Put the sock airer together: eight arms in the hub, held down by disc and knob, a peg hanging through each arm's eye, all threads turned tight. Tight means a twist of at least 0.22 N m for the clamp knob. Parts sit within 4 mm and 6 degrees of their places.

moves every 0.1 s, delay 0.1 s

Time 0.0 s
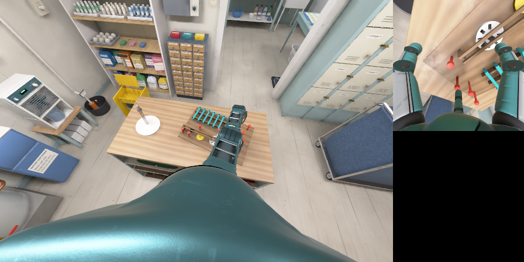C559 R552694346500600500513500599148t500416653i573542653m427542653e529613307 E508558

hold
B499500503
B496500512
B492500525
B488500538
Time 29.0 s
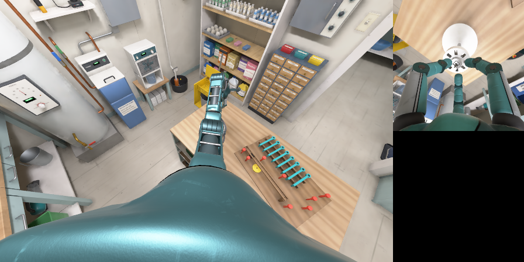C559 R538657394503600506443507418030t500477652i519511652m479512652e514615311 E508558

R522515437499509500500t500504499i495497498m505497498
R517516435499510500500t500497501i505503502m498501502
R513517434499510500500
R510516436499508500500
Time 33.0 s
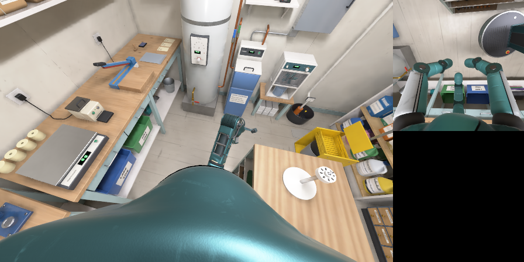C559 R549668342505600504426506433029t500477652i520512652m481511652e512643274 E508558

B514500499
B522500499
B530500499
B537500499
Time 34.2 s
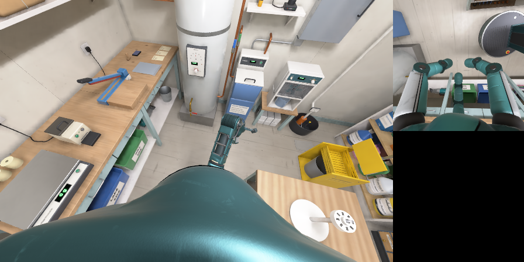C559 R549669342504600504426506433029t500477652i520512652m481511652e512643273 E508558

B573500500
B573500500
B573500500
B573500500
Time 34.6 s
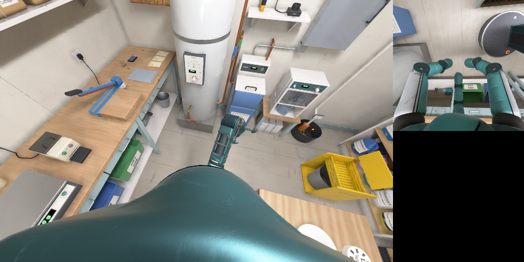C559 R549668342504600504426506433029t500477652i520512652m481511652e512643270 E508558

B570500500
B567500500
B565500500
B561500500
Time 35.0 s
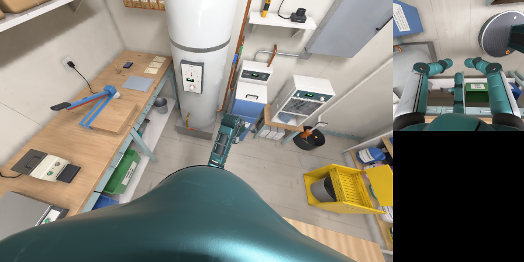C559 R549669342504600504426506433029t500477652i520512652m481511652e512643270 E508558

B556500500
B551500500
B545500500
B539500500
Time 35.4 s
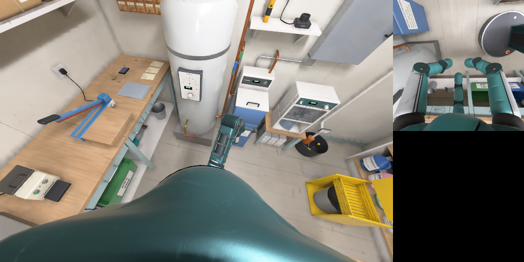C559 R549669342504600504426506433029t500477652i520512652m481511652e512643270 E508558

B532500500
B525500500
B519500500
B511500500
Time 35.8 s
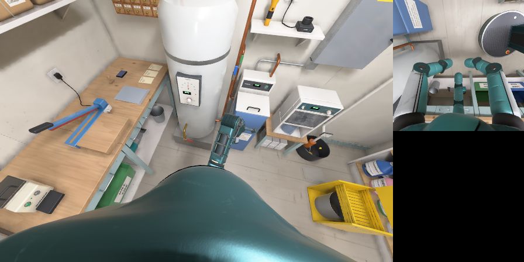C559 R549669342504600504426506433029t500477652i520512652m481511652e512643273 E508558

B505500499
B506500491
B515500478
R501500500 B525499463
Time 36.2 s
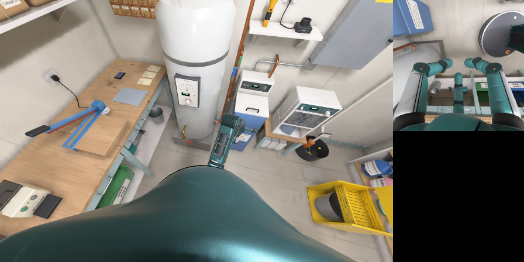C559 R549668343505600504426506433029t500477652i520512652m481511652e512643274 E508558

B534499450
R503503506 B541498440
R502502503 B546497431
R502500500500501501500 B549497426
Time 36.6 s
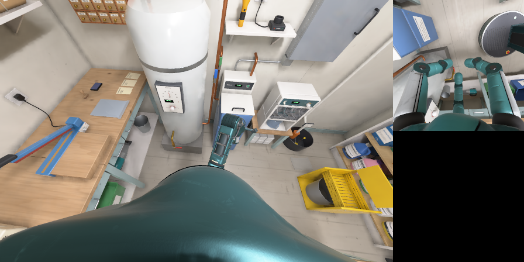C559 R550669342505600504426506433029t500477652i520512652m481511652e513643273 E508558

B551496426
B550496426
B548497430
B543497439
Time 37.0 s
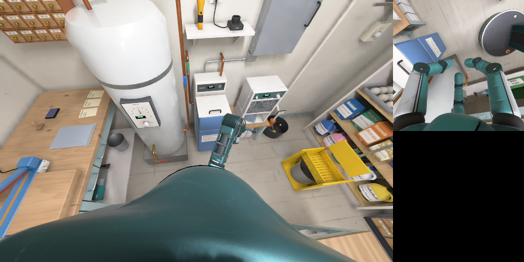C559 R550668342504600504426506433029t500477652i520512652m481511652e513643273 E508558

B537498446
B529498457
R499499497 B520499472
B510499486
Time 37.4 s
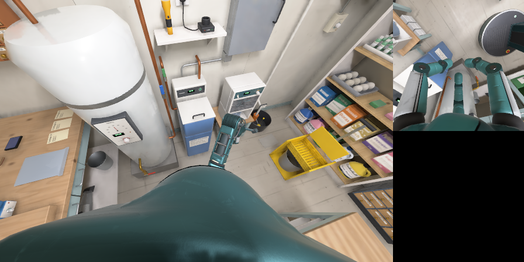C559 R550669342504600504426505433029t500477652i520512652m481511652e512642272 E508558

R498499498
R498499498500499499500
hold
R500500500500500500500
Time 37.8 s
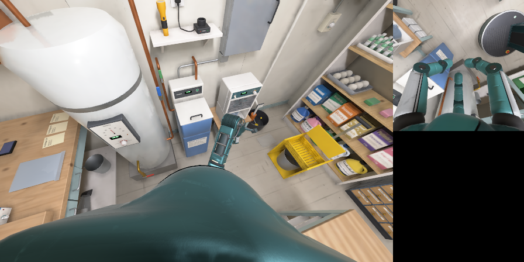C559 R550669342504600504426506433029t500477652i520512652m481511652e513643274 E508558

hold
hold
hold
hold
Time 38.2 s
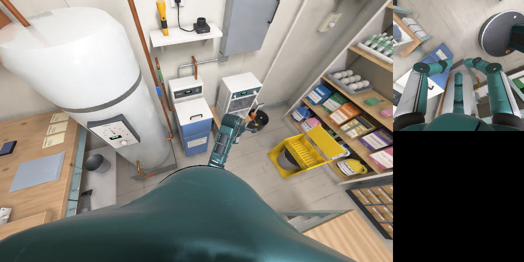C559 R549669342504600504426506433029t500477652i520512652m481511652e512643273 E508558

B500500500
E493499
E473495
E444489
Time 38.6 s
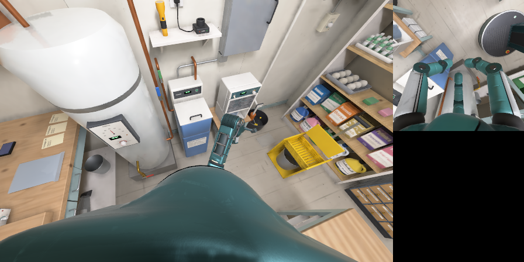C559 R548669343504600504427506432029t500477652i520512652m481511652e512643274 E507558

E412483
E384478
E361474
E345471
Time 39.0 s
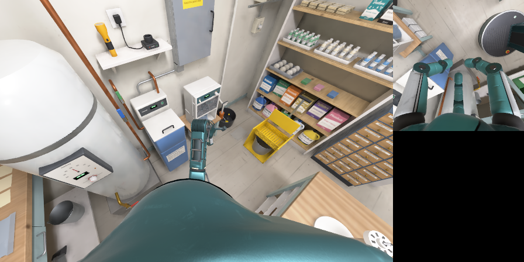C554 R494670352502600505464506407029t500477652i520512652m481511652e492644274 E481553

E338469
E340469
E351471
E371475
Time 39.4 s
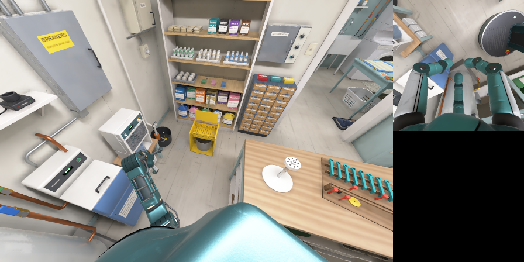C547 R426673326498600505524506403029t500477652i520512652m481511652e468647261 E446546

E398481
E431487
hold
hold
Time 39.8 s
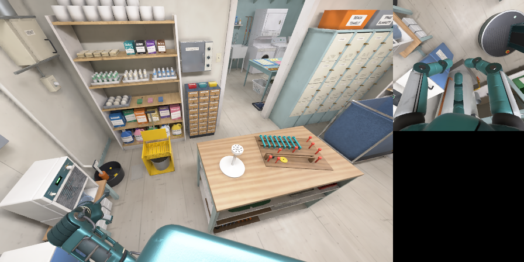C542 R392674286496600504562506421029t500477652i520512652m481511652e458648245 E422542

hold
hold
hold
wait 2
R508500502500501500500
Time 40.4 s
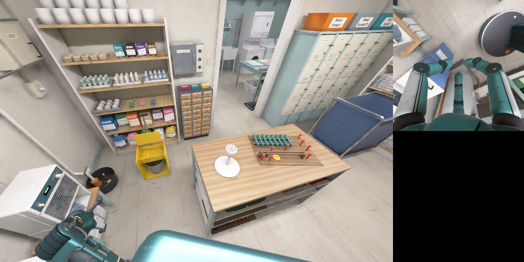C542 R390675283496600504564506424029t500477652i520512652m481511652e457649243 E420541

R518500504500503500500
R534500508500507500500
R548500511500512500500
R559500514500517500500
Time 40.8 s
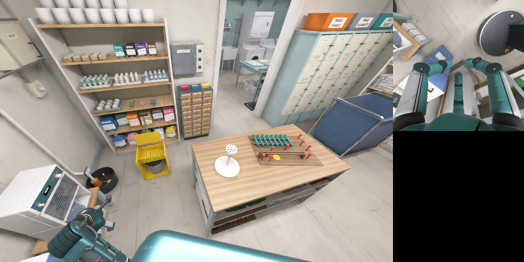C542 R404675286496600505556506417029t500477652i520512652m481511652e466651241 E420541

R564500515500520500500
R566500515500521499500
R563500515500520499500
R556500513500517499500
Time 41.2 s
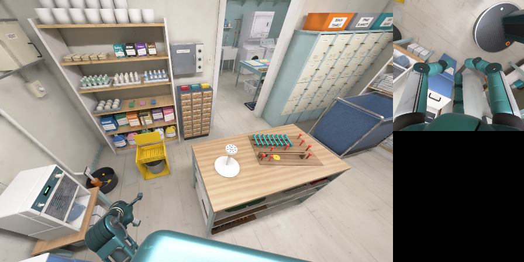C542 R431675292497600505529506405029t500477652i520512652m481511652e479654236 E420541

R546500511500512499500
R532500508500507499500
R519500505
R508500503
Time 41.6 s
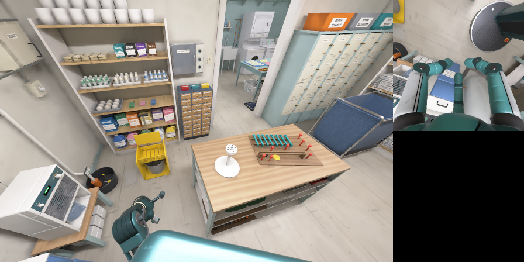C542 R446674296498600505518505402029t500477652i520512652m481511652e484655233 E420541

hold
hold
hold
B500500499
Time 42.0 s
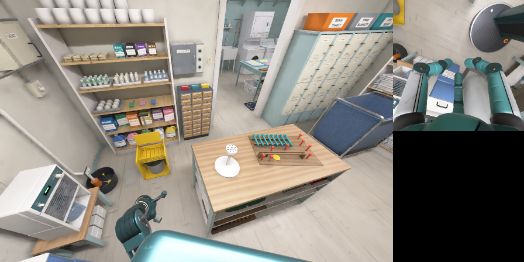C542 R446675296498600505518505402029t500477652i520512652m481511652e485655233 E420541

B500500496
B500500492
B500500487
B500500483
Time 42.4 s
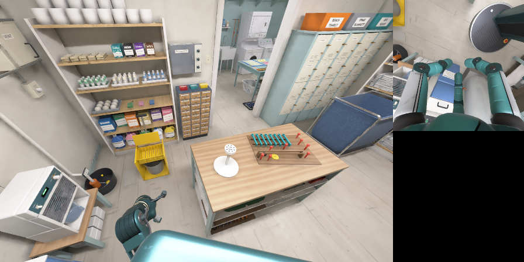C542 R446674296498600505518506402029t500477652i520512652m481511652e485655233 E420541

B500500479
B500500476
R501500500500501500500 B500500471
B500500467
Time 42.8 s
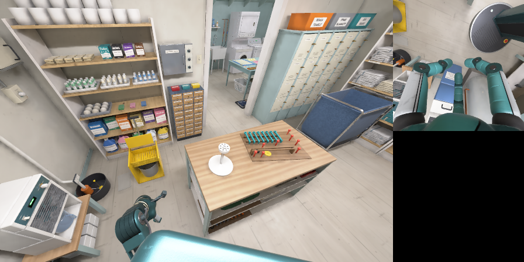C542 R446674296498600505518506402029t500477652i520512652m481511652e484655233 E420541

B500500463
B500500460
B500500456
B500500452
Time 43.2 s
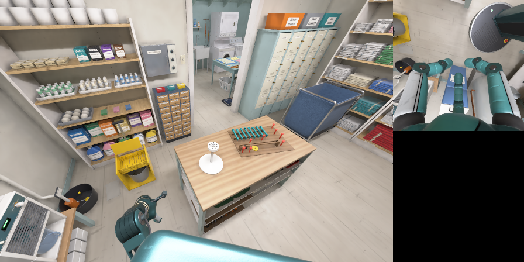C542 R447675296498600505517505402029t500477652i520512652m481511652e484655233 E420541

B500500448
B500500445
B500500442
B500500439
